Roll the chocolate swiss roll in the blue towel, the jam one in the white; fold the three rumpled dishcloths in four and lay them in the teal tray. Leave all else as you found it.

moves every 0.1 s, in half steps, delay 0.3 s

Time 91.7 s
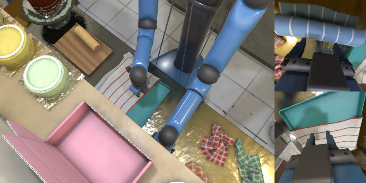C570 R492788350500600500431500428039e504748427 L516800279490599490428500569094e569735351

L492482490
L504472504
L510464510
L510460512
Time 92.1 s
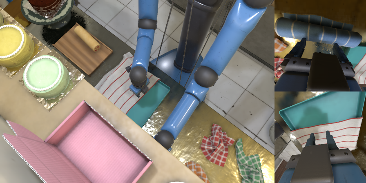C570 R492788350500600500431500428039e504748427 L512798275490599490428500569094e564729345

L508466510
L506476506
L502488502
L500496500
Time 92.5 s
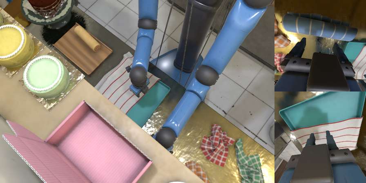C570 R492788350500600500431500428039e504748427 L514790277490599489428500569094e566731348

hold
hold
R488498514500500500540 L498496514500500500460
R474496530 L496494528500500500460
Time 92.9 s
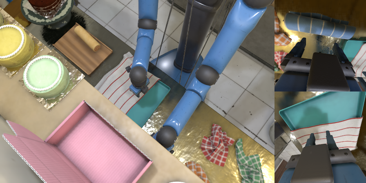C570 R492788350500600500431500428039e504748427 L514788277490599490428500569094e567732348

R460494546500502500500 L496494542502500498460
R451494556 L494494552
R447496560 L493494558502500498460
R447496560 L491496556502500498467
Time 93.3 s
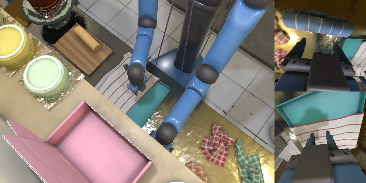C570 R488788354500600500431500428046e503748429 L514787281490599490428500569094e567734350

R449496560 L488498552504500498500
R449496558500502502500 L486500552504500498500
R449496558 L484500552502500498500
R449498560 L484502554502500496500
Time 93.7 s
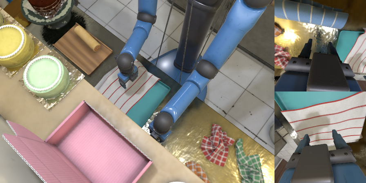C570 R477787367500600500430500428079e503750438 L512786293491599491428500569054e568738358

R449498560 L482502554504500496500
R449498560 L480504554
R449498560502502500500 L480506554502500498500
R449498558 L478506552504500498500
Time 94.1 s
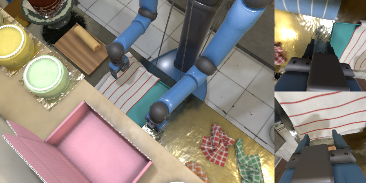C570 R465786380500600500430500429079e504751445 L508786305494600493428500569040e569740363

R449500558 L478506552504500498500
R449500560 L478508552
R449500560500502502500 L478510552502500498500
R449498560 L476510552504500498500
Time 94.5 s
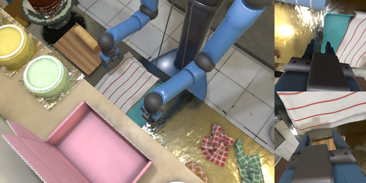C570 R454786393500600500429500430079e506751449 L504787317495600495428500569040e568742368

R449498560 L476510550504500498500
R449500558 L476510548502500498500
R449502558 L476512546502500498500
R449502560502502500500 L476514546504500498500
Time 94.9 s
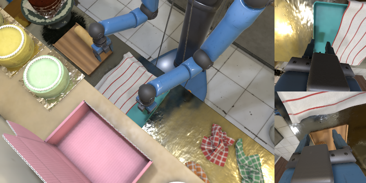C570 R442786407500600500428500430079e506751450 L499789328497600497428500569040e567743372

R451502560 L476514542
R451504560 L476514540502500498500
R451506560 L478522538
R451504560500502502500 L478528536
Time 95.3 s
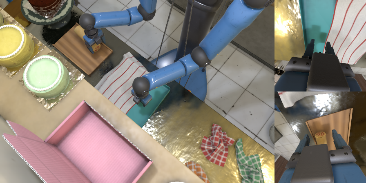C570 R431786420500600500428500431079e503751449 L494792339499600499428500569040e565743375

R455504556 L480532532
R460504550 L482532526
R468504538 L488528520
R478502526 L492520514
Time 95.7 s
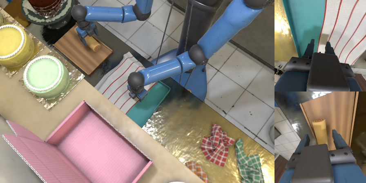C570 R420787434500600500427499431079e497750448 L489798347500600500428500569040e563742378

R490500514 L496510506
L498502502
hold
hold
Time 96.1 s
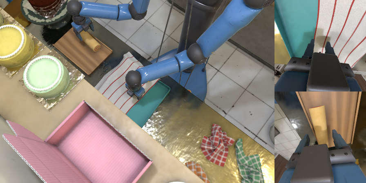C570 R414788441500600500427500431079e492750449 L486803351500600500428500569040e561742379

L500504502
R500500500 L498510502
L496516502
L496520504
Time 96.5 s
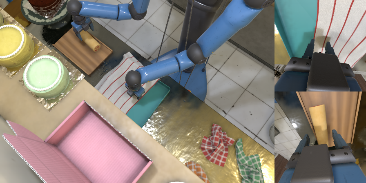C570 R414788441499600500427500431079e491750449 L486803351500600500428500569040e561741379

L498520504
L498518502
L498514502
L498510502
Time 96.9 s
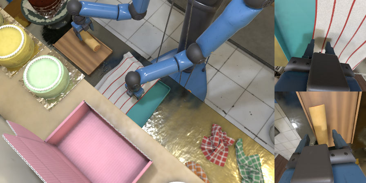C570 R414788441499600500427500431079e491750449 L485807352500600500428500569040e560741379

hold
hold
hold
L500502500
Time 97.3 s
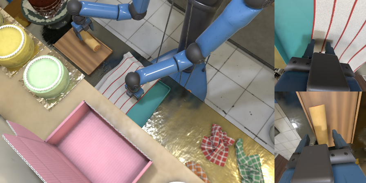C570 R414788441499600500427500431079e491750449 L485810352500600500428500569040e559741379

L500504500
L500504500
L500504500
L500506500
hold
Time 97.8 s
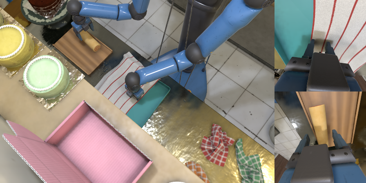C570 R414788441499600500427500431079e491750449 L485811352500600500428500569040e559741379

L500506500500500500490
L500506500500500500490
L502506500500500500490
hold
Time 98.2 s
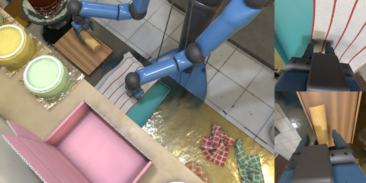C570 R414788442499600500427499431079e491749449 L484811352500600499428500569040e559740379

L502506502502500500496
hold
hold
hold
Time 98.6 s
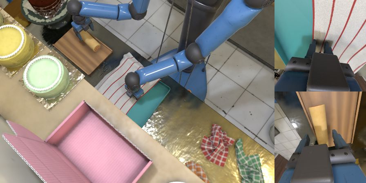C570 R414788442499600500427499431079e491750449 L484811352500600499428500569030e559741379

hold
hold
L502504500500500500490
L502506500500500500490
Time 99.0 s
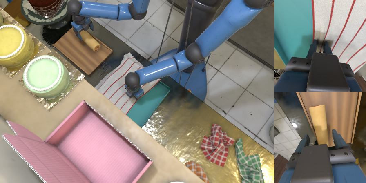C570 R414788441499600500427499431079e491750449 L484811352500600500428500569026e559740379

L502506502500500500497
hold
hold
hold
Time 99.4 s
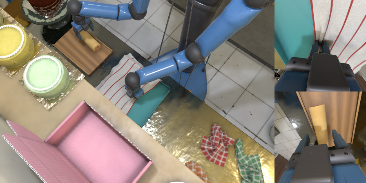C570 R414788442499600500427499431079e491750449 L484811352500600499428500569013e559740379

hold
hold
hold
hold
hold
hold
hold
hold
hold
hold
hold
hold
hold
hold
L502508500
L502506500
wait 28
L502508500500500500493
L502506500500500500493
L502506500502500500493
hold
hold
hold
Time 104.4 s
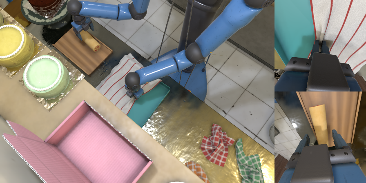C570 R414788442499600500427499431079e491750449 L484811352500600499428500569009e559741379

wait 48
L504496502
L506482502
L508466500
L514458500
L518460500
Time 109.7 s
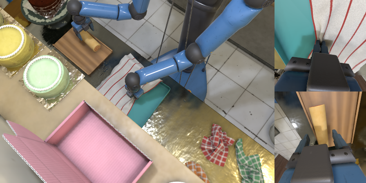C570 R414788441499600500427499431079e491750449 L485811352500600500428500569008e559741379

L520464500
L522470498
L526476496
L534480496
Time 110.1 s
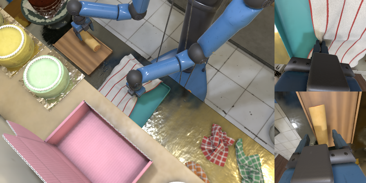C570 R414788441499600500427500431079e491750449 L487803352499600500428500569008e563742380

L538480496
L544482494
L546484492
L544490490
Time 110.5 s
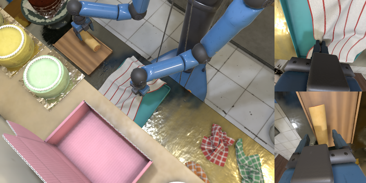C570 R414788441499600500427500431079e491750449 L493797351499600500428500569008e568745381

L540496488
L538498486
L538498484
L538500482
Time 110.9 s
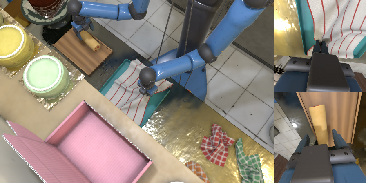C570 R414788441499600500427499431079e491750449 L503793349499600500428499569008e575747382

L538500480
L540500480
L538500480
L534500478
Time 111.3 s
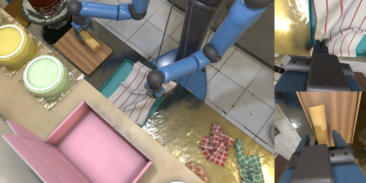C570 R414788441499600500427500431079e491750449 L511793346499600500428499569008e581749384

L530500480
L524500484
R500500500 L516500488498500500500
L508500494
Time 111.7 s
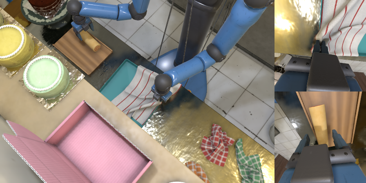C570 R414788441499600500427500431079e491750449 L520793341499600500428499569008e585750384

hold
hold
hold
hold
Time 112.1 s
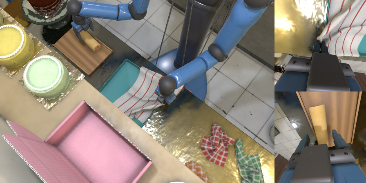C570 R414788441499600500427500431079e491750449 L523793338499600500428500569008e587750385

L508500492
L518500482
L526502474
L532502468
L534504464
L534504464
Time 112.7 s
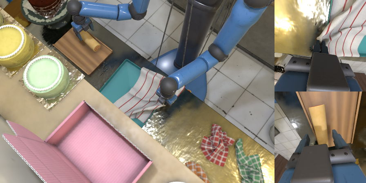C570 R414788441499600500427500431079e491750449 L525793337499600499428500569008e587750385

L532506464
L532506464
L530508464
L530508464
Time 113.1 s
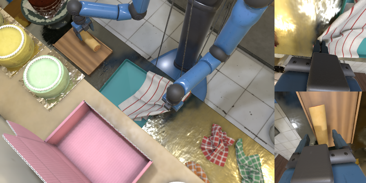C570 R414788441499600500427500431079e491750449 L532794329499600500428500569008e589750384

L530510464
L530512466
L530514464
L528516464
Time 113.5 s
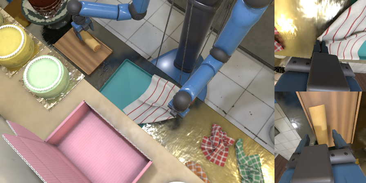C570 R414788441499600500427500431079e491750449 L539796321499600500428500569008e589750382

L528516464
L528518464
L528518464
L528516464
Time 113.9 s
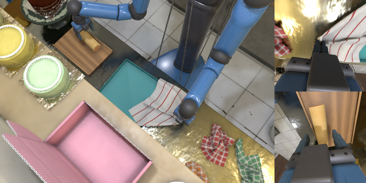C570 R414788441499600500427499431079e491750449 L545799313499600500428500569008e589749379

L528514464
L530514466
L532512466
L532510466
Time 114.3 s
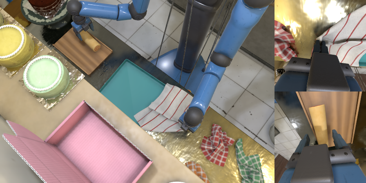C570 R414788441499600500427500431079e491750449 L551803305499600500428500569008e589749375

L532510466
L532510466
L530508468
L526506472
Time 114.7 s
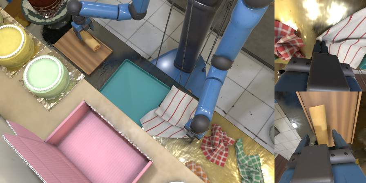C570 R414788441499600500427500431079e491750449 L558806297499600500428500569008e589748371

L520504478
L516504486
L508502494
L502500498
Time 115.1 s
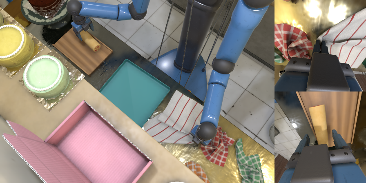C570 R414788441499600500427500431079e491750449 L565808290499600500428500569008e590746366

hold
hold
L496498504500500500524
L494498506
L494496506
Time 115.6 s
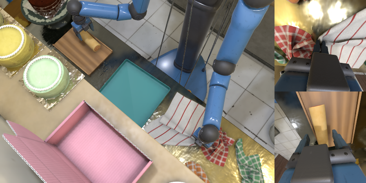C570 R414788441499600500427500431079e491750449 L567809288499600500428500569008e590746365

L494488506
L496474504
L500464502
L500474500
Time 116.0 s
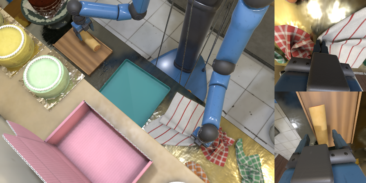C570 R414788441499600500427500431079e491750449 L566808289499600500428500569014e590746365

hold
hold
hold
L500494500500508500500
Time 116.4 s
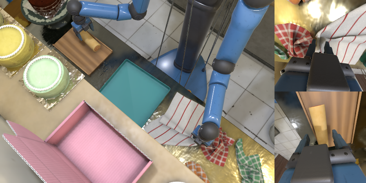C570 R414788441499600500427500431079e491750449 L565802289499600499428500569032e590746366

L500486500500518500500
L498478500500526500500
L496474500500532500500
L496474500500534500500
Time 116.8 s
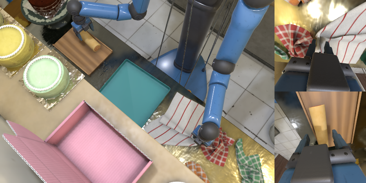C570 R414788441499600500427500431079e491750449 L565802289499600500431500572032e590746366

L496476500500534500500
L496476502500534500500
L496478502500534498500
L496480502500536498500
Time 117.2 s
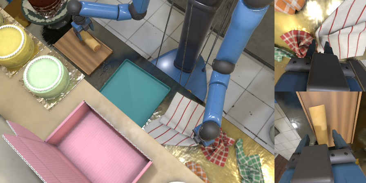C570 R414788441499600500427500431079e491750449 L564796289499600500450500587032e590746365

L494480500500536500500
L494482500500534500500
L494482502498534500500
L494484502498534502500
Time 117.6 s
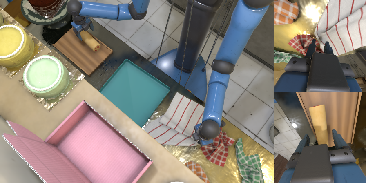C570 R414788441499600500427500431079e491750449 L563792290500600500475500597032e589746365

L494484502498534502500
L492484502498534500500
L490486504498534500500
L492486504496534500500
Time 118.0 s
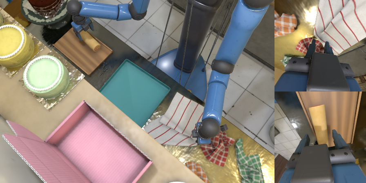C570 R414788441499600500427500431079e491750449 L562788290499600499501501600032e589746364

L492486504498534500500
L490488504498534502500
L490488504498534502500
L490488506498534500500
